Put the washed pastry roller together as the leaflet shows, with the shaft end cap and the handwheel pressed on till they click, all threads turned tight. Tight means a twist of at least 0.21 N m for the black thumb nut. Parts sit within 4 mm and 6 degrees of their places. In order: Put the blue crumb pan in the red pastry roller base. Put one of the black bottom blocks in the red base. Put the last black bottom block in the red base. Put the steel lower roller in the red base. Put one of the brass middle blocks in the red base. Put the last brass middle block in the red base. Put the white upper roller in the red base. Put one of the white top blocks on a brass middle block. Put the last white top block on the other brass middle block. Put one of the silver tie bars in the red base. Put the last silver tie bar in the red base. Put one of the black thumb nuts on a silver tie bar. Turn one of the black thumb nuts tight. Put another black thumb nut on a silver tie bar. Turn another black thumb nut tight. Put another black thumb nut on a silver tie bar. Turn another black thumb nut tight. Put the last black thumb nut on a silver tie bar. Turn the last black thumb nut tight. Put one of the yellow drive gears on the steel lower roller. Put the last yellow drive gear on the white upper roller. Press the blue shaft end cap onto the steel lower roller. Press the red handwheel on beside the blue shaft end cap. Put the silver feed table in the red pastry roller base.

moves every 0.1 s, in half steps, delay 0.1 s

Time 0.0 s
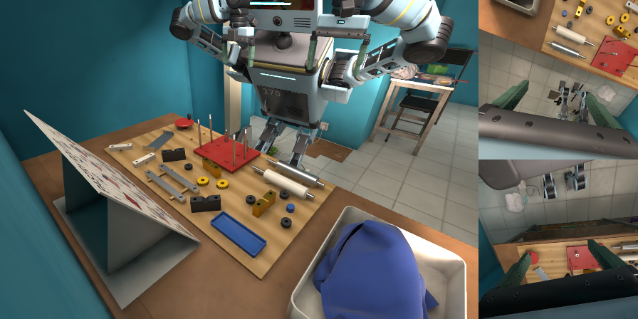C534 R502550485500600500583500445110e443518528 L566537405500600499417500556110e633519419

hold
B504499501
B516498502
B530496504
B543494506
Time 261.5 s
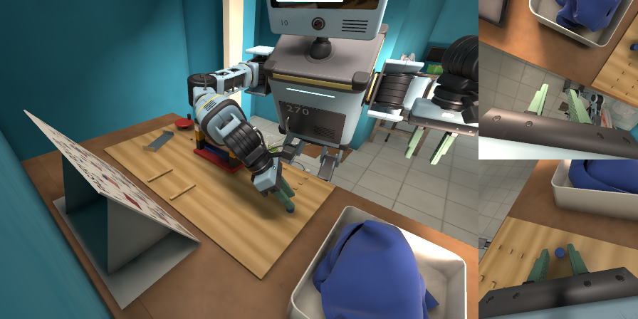C534 R538612355563577487479500402036e474562432 L609574353500600500414500551039e681545364

R500520500
R500510500
R500504500
hold
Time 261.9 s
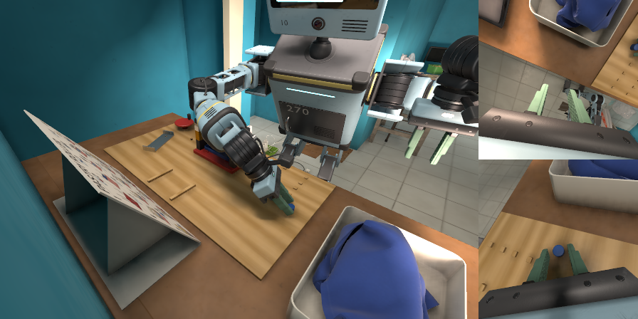C534 R539616355563577487479500402036e474564432 L609574353500600500414500551039e681545364

hold
R500500500500500500472
hold
hold
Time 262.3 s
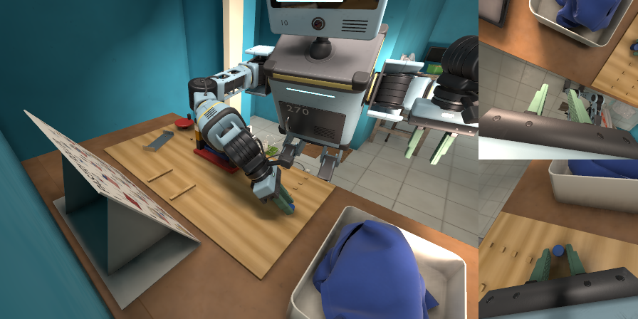C534 R539616355563577487479500402023e474564432 L609574353500600500414500551039e681545364

hold
R500498500
R500490500
R500480500
R500458500
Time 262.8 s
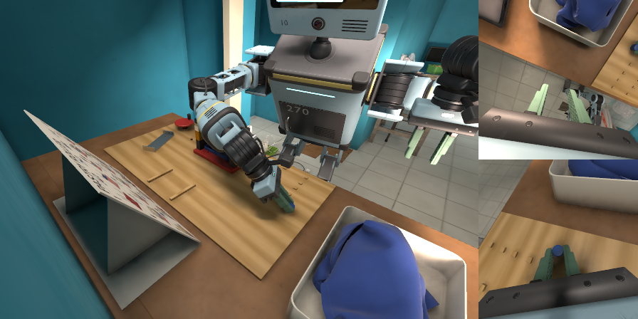C534 R539615355563577487479500402020e474563432 L609574353500600500414500551039e681545364

R498434499
R497412503503502499500
R494404508505506498500
R486412518511514496500
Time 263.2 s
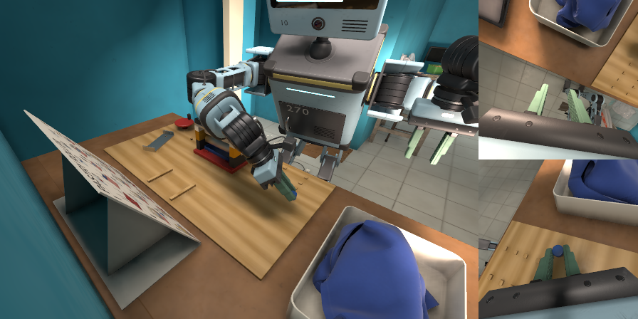C534 R538599355563577487478501402020e472554433 L609574353500600500414500551039e681545364

R477428527517524492500e471454531
R467452540524534489500e458464547
R459468550532542488500e450472559
R453478554535548485500e447478566
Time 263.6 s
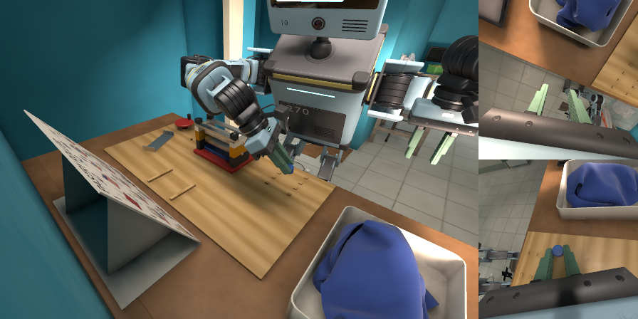C534 R533586361564575484462514409020e467547440 L609574353500600500414500551039e681544364

R452480555535550485500
R452482555535548485500
R452480555535548485500
R451482557537550485500
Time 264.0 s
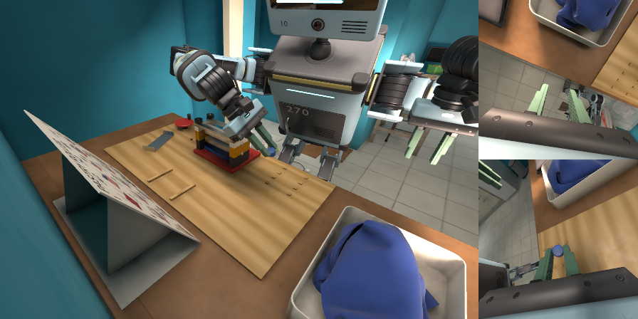C534 R522580375566572478433544440020e454541459 L609574353500600500414500551039e681545364

R450482555537550485500
R450482555535548485500
R452480555534548487500e481476579
R449482556534550487500e486478577
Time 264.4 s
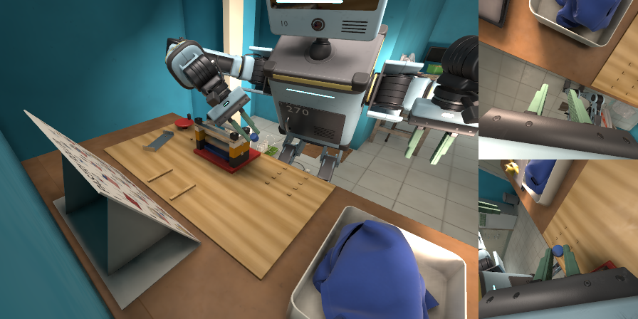C534 R511576388565571472424563483020e448537477 L609574353500600500414500551039e681545364

R449482556535550485500
R451482557537548481500e488508573
R452480555537546481500e488520573
R450482555536546478500e490528572
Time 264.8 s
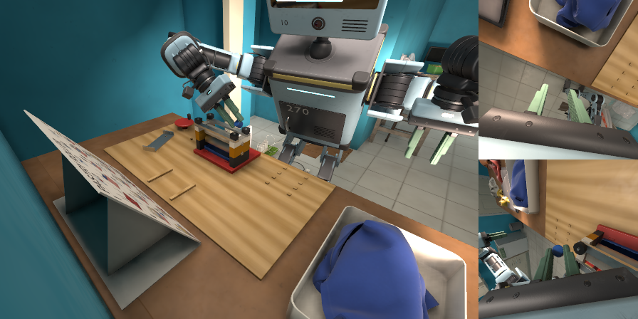C534 R500572400562571467435571529020e445538494 L609574353500600500414500551039e681544364

R452482555535546476500e493534571
R452480555533544475500e498530569
R451480557533544473500e503528569
R451482557533546473500e506530566
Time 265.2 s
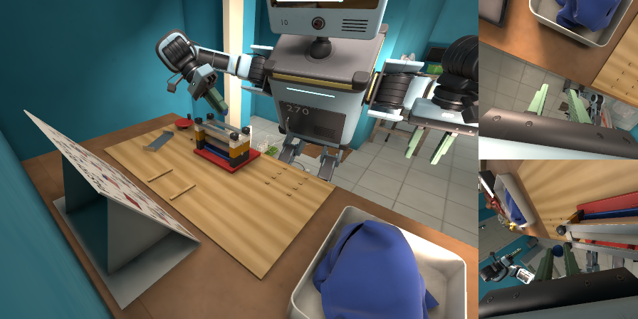C534 R489568413563568462465568565020e445544510 L609574353500600500414500551039e681545364

R452482555535546474500
R450480555533544473500
R450480555533544473500
R450482555533546473500
